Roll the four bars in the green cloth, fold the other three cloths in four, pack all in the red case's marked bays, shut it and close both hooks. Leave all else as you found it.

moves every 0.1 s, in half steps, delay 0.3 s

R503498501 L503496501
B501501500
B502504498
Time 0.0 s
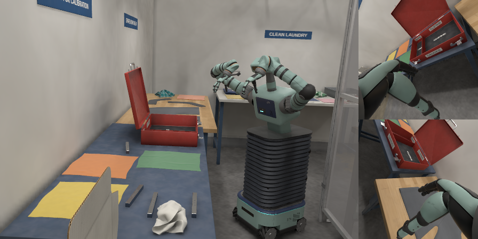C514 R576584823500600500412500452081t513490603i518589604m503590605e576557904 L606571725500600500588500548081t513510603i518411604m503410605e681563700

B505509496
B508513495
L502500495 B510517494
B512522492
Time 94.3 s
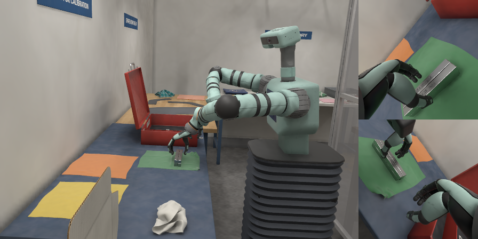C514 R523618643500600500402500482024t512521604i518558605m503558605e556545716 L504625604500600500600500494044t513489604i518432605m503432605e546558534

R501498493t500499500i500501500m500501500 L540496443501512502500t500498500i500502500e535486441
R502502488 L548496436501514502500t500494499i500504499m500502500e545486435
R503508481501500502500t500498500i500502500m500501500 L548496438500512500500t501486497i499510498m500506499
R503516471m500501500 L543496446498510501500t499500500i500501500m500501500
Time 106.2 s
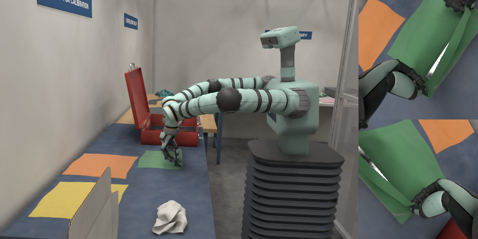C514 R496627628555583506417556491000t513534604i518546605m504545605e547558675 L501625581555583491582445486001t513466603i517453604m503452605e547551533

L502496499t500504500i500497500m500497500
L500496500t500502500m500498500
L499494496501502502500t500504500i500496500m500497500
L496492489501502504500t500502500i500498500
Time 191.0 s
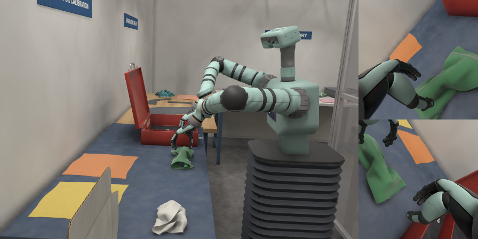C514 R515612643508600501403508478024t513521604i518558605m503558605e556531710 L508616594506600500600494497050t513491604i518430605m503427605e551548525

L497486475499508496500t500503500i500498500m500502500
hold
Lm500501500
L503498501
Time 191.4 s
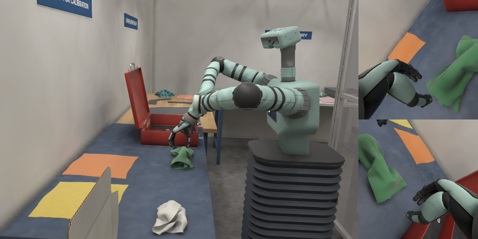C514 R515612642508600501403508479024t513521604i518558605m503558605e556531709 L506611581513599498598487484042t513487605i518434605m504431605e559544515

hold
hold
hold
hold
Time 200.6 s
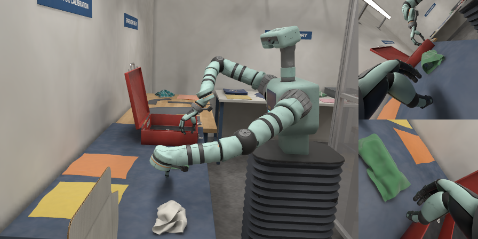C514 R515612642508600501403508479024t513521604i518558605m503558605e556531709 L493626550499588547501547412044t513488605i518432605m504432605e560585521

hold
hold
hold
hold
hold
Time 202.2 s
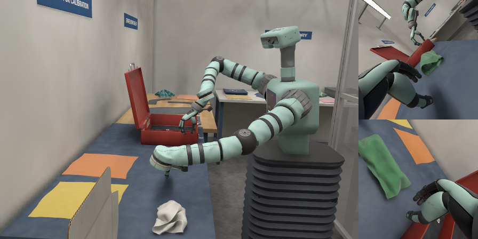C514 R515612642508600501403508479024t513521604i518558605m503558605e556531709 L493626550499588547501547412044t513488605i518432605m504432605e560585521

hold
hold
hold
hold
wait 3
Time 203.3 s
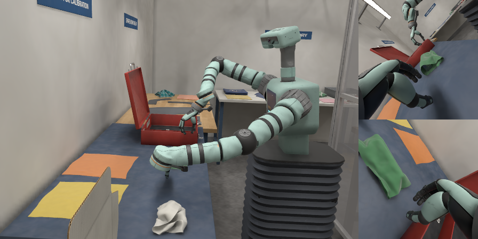C514 R515612642508600501403508479024t513521604i518558605m503558605e556531709 L493626550499588547501547412044t513488605i518432605m504432605e560585521

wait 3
L504492509497494499500
L507486517496488500500t500501500e524514480
L508482520494484500500e533520474
L506478521494480500500e533518476
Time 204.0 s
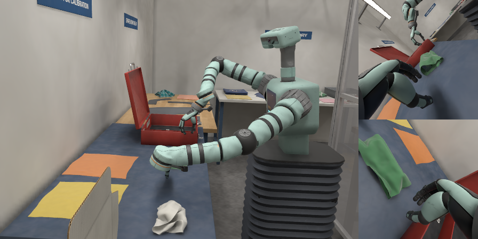C514 R515612642508600501403508479024t513521604i518558605m503558605e556531709 L493626550499588547501547412044t513488605i518432605m504432605e560585521

L506478526494478500500e533512474
L507476527493476499500t500501500i500499500m500499500e530504473
L507476529492474497500
L507476529490472497500
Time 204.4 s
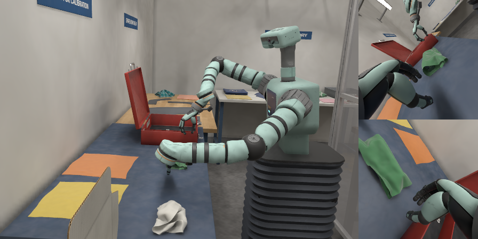C514 R515612642508600501403508478024t513521604i518558605m503558605e556531709 L493624554495590542511543410044t513489605i518432605m504432605e568589515

L506478532491472499500
L507478534493472499500t500501500i500499500m500499500
L507480534492470497500
L507484534491472495500
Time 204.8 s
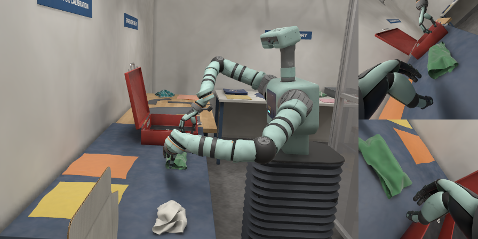C514 R515612642508600501403508478024t513521604i518558605m503558605e556531710 L494619559489593534530536412046t513490605i518432605m504431605e574588508

L507486534493474494500
L507490534494474496500t500501500i500499500m500499500
L508494536494474496500
L509496539493474494500t500501500
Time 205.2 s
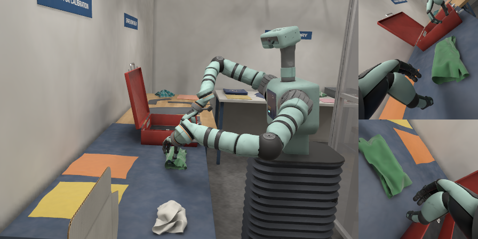C514 R515612642508600501403508479024t513521604i518558605m503558605e556531709 L495616566485596525550529418047t513490605i518431605m504431605e577583504

L508496542493472494500t500501500
L508498542493472494500t500501500i500499500m500499500
L510498546493472492500t500501500
L510498548494470491500t500502500i500498500m500498500
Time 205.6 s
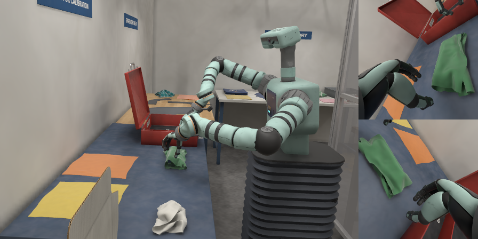C514 R515612642508600501403508479024t513521604i518558605m503558605e556531709 L496615574485597517566523429048t513491605i518430605m504430605e575578504

L510500548494470491500m500499500
L510500548494470491500m500499500
L511500549495470493500
L510500548497472493500t500501500i500499500m500499500
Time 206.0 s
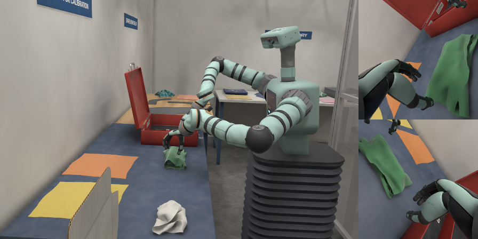C514 R515612642508600501403508479024t513521604i518558605m503558605e556531709 L498616583487599509581515444050t512492605i518429605m504429605e569579509

L509498544497474493500
L510498541497476493500t500501500i500499500m500499500
L509500538497478493500t500501500m500499500
L510500535497480493500t500501500i500499500
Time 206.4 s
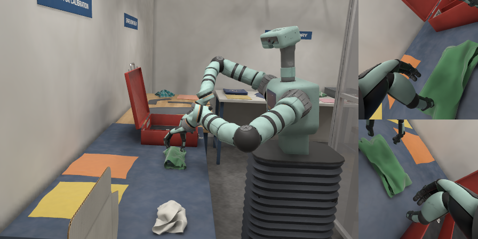C514 R515612642508600501403508479024t513521604i518558605m503558605e556531709 L499616593492600503593509463053t512493605i518428605m503428605e561582518

L507498529498482494500
L505498524499486496500
L505498513499492498500
hold
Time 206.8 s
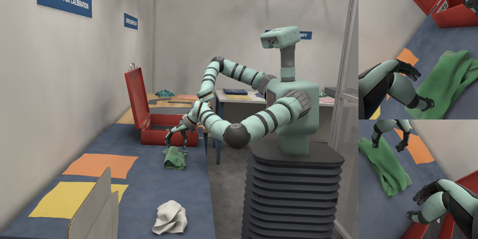C514 R515612643508600501403508479024t513521604i518558605m503558605e556531709 L501617600497600501597503478054t512494605i518427605m503427605e555582528

hold
hold
hold
hold
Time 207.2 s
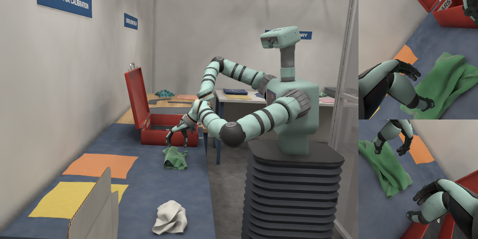C514 R515612643508600501403508478024t513521604i518558605m503558605e556531709 L502617604500600500599500486055t512494605i518427605m503427605e552582532

L502500499
hold
L502498499
hold
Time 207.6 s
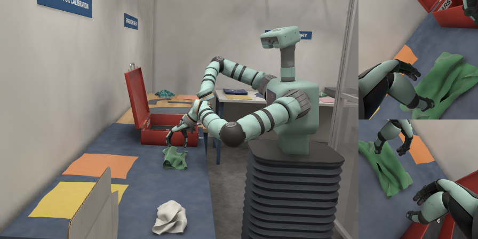C514 R515612643508600501403508479024t513521604i518558605m503558605e556531710 L502617604500600500599500486055t512494605i518427605m503427605e552582532

hold
hold
hold
hold
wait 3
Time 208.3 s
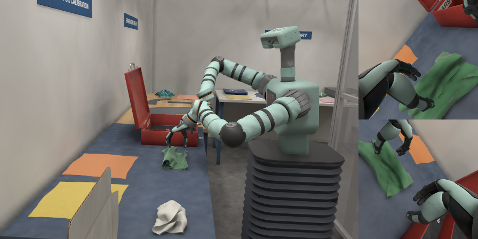C514 R515612643508600501403508478024t513521604i518558605m503558605e556531709 L502618604500600500599500486055t512494605i518427605m503427605e552583531

hold
hold
hold
hold
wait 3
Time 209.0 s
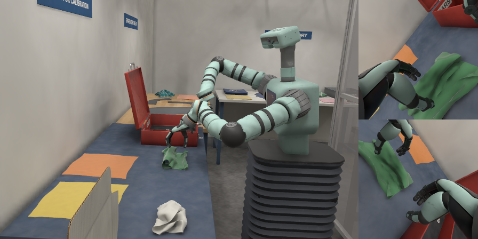C514 R515612643508600501403508478024t513521604i518558605m503558605e556531709 L502618604500600500599500486055t512494605i518427605m503427605e552583531

hold
hold
hold
hold
hold
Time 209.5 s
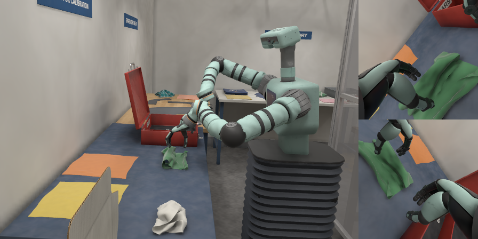C514 R515612643508600501403508478024t513521604i518558605m503558605e556531709 L502618604500600500599500486055t512494605i518427605m503427605e552583531

hold
hold
hold
hold
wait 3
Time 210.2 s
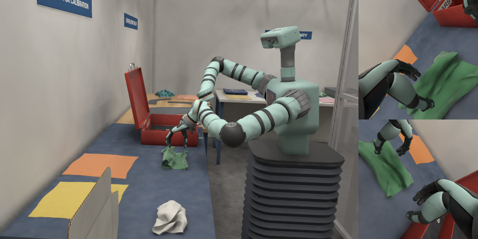C514 R515612643508600501403508478024t513521604i518558605m503558605e556531709 L502618604500600500599500486055t512494605i518427605m503427605e552583531

hold
hold
hold
hold
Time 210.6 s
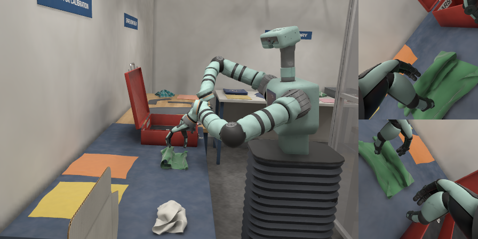C514 R515612643508600501403508478024t513521604i518558605m503558605e556531709 L502618604500600500599500486055t512494605i518427605m503427605e552583531

hold
hold
hold
hold
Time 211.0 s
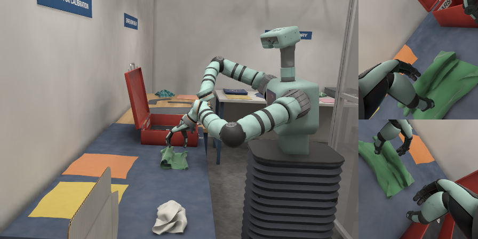C514 R515612643508600501403508478024t513521604i518558605m503558605e556531709 L502618604500600500599500486055t512494605i518427605m503427605e552583531

hold
hold
hold
hold
hold
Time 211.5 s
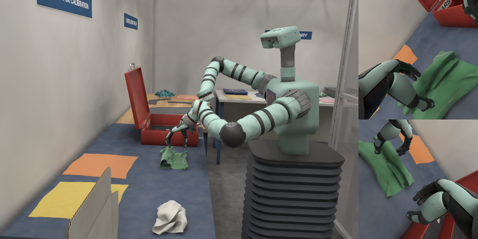C514 R515612643508600501403508479024t513521604i518558605m503558605e556531709 L502618604500600500599500486055t512494605i518427605m503427605e552583531

hold
hold
hold
hold
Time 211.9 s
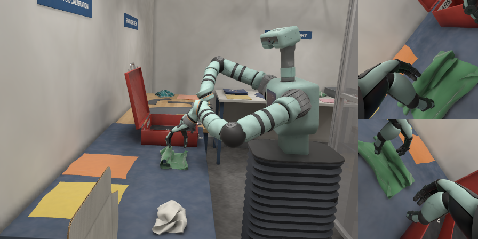C514 R515612643508600501403508478024t513521604i518558605m503558605e556531709 L502618604500600500599500486055t512494605i518427605m503427605e552583531

hold
hold
hold
hold
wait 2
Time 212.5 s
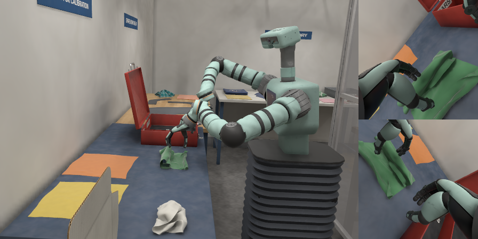C514 R515612643508600501403508478024t513521604i518558605m503558605e556531709 L502618604500600500599500486055t512494605i518427605m503427605e552583531

hold
hold
hold
hold
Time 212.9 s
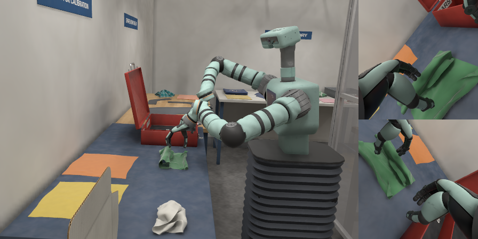C514 R515612643508600501403508479024t513521604i518558605m503558605e556531709 L502618604500600500599500486055t512494605i518427605m503427605e552583531

hold
hold
hold
hold
hold
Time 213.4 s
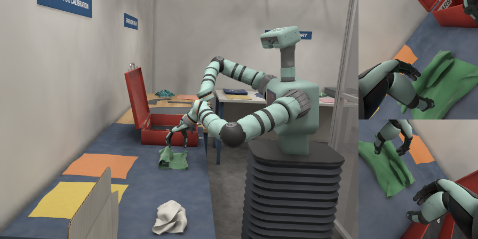C514 R515612643508600501403508478024t513521604i518558605m503558605e556531709 L502618604500600500599500486055t512494605i518427605m503427605e552583531

hold
hold
hold
hold
hold
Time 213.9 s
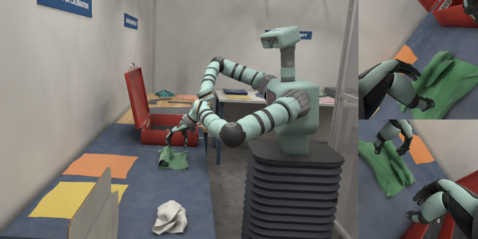C514 R515612643508600501403508478024t513521604i518558605m503558605e556531709 L502618604500600500599500486055t512494605i518427605m503427605e552583531

hold
hold
hold
hold
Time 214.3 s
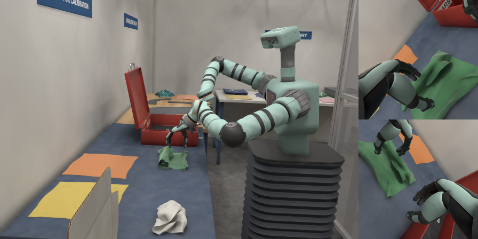C514 R515612643508600501403508479024t513521604i518558605m503558605e556531709 L502618604500600500599500486055t512494605i518427605m503427605e552583531

hold
hold
hold
hold
hold
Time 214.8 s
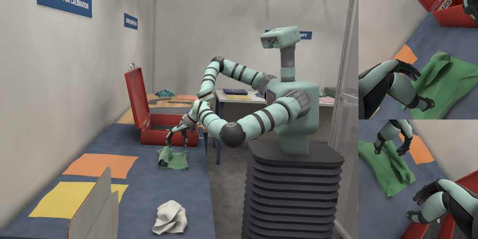C514 R515612643508600501403508478024t513521604i518558605m503558605e556531709 L502618604500600500599500486055t512494605i518427605m503427605e552583531

hold
L483500500500498500500t500503500i500498500m500497500
L464504502500496500500
L451508502500494500500t500505500i500496500m500495500
L447510502500494500500t500503500m500498500
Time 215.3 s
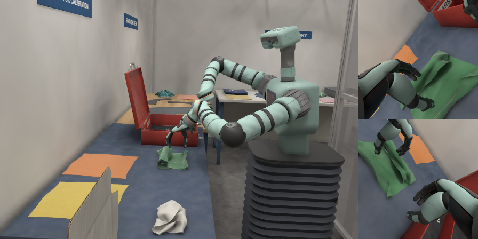C514 R515612643508600501403508478024t513521604i518558605m503558605e556531709 L501618604500600500599500486055t512494605i518427605m503427605e552583531

L455512501t500504500i500496500m500496500
L468512500501496502500t500502500m500498500
L483516500
L494522500
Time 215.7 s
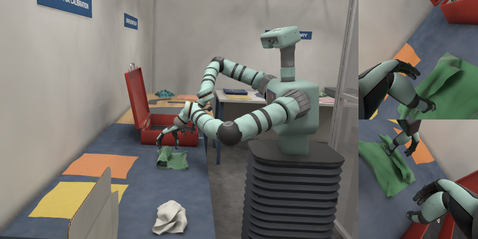C514 R515612643508600501403508479024t513521604i518558605m503558605e556531709 L490620604501600500600499490064t512499605i518423605m503423605e550583536

L500526500
L503528501i500501500
L503526501t500499500
L500522500
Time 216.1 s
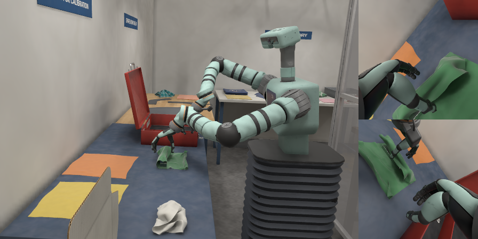C514 R515612643508600501403508478024t513521604i518558605m503558605e556531709 L486625604500600500600500492067t512501605i518421605m503421605e550585539

L502512499
hold
hold
hold
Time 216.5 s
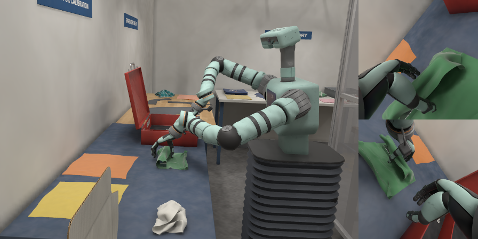C514 R515612643508600501403508479024t513521604i518558605m503558605e556531710 L486631605500600500600500492066t512500605i518421605m503421605e551588540

hold
hold
hold
hold
Lt500499500i500502500m500502500
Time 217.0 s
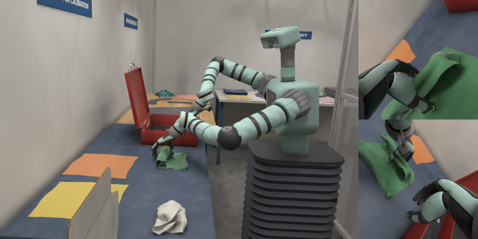C514 R515612643508600501403508479024t513521604i518558605m503558605e556531710 L486631605500600500600500492066t512500605i518421605m503421605e551588540

Lt500498500m500501500
L500496500t501487500i499509500m500505500
Lt500497500i500502500m500503500
Lt500489500i500509500m500505500
Lt500501499i500501500m500502500
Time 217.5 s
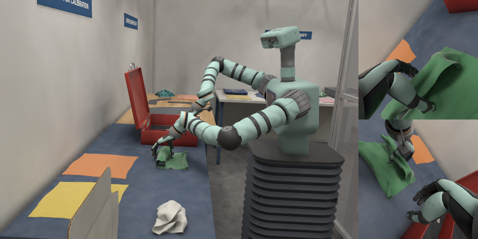C514 R515612643508600501403508478024t513521604i518558605m503558605e556531710 L486631604500600500600500492063t513498605i518423605m503422605e551588540

Lt500500499i500502500
Lt500493499i500506500m500504500
Lt500498500i500503500
L500498500m500505500
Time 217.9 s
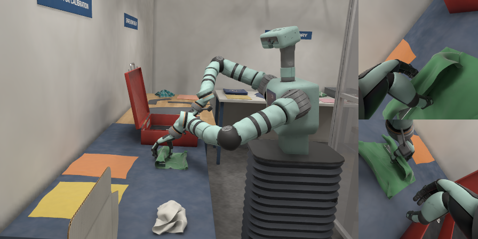C514 R515612643508600501403508478024t513521604i518558605m503558605e556531710 L486631605500600500600500492050t513490604i518430605m503427605e551588540

hold
hold
L503496501
hold
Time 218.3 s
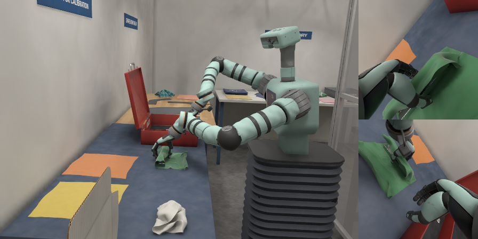C514 R515612643508600501403508479024t513521604i518558605m503558605e556531710 L486631604500600500600500492044t513488604i518433605m504431605e551588540

hold
hold
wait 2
Lt500498500i500503500m500503500
Lt500495500i500505500m500505500
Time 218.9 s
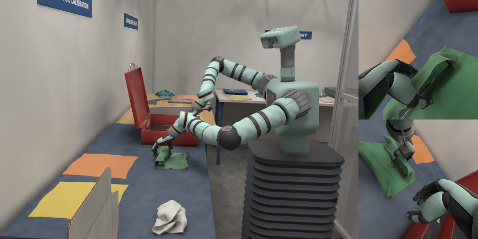C514 R515612643508600501403508478024t513521604i518558605m503558605e556531710 L486631605500600500600500492044t513489604i518432605m504432605e551588540

Lm500505500
Lt500496500i500505500m500505500
Lt500496500i500505500m500505500
Li500505500m500505500
Lt500496500i500506500m500505500
Li500506500m500506500
